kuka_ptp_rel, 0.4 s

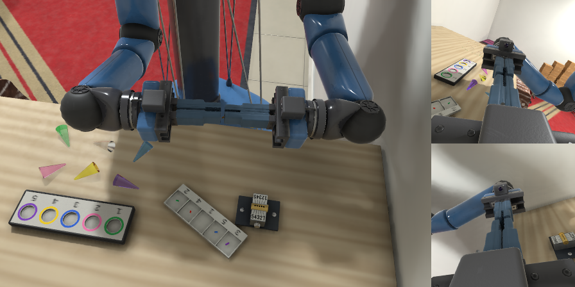R joints 36 1 112 93 -96 -56, 487 -223 163, 49 87 -1, 85 -48 -20, 6. L joints -23 35 61 93 -96 -73, 502 -198 162, -48 -88 5, -85 48 21, 2. Torso joints 576. Camera 840 -395 635, -51 25 -82, 45 89 0

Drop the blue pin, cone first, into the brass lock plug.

R: PTP_REL {A1 -0.89, A2 1.38, A3 1.63, A4 -7.68, A5 -2.02, A6 1.51}
R: GRIP(8.0)
L: PTP_REL {A1 1.75, A2 -1.07, A3 6.91, A4 -9.89, A5 2.64, A6 5.26}
L: GRIP(5.3)
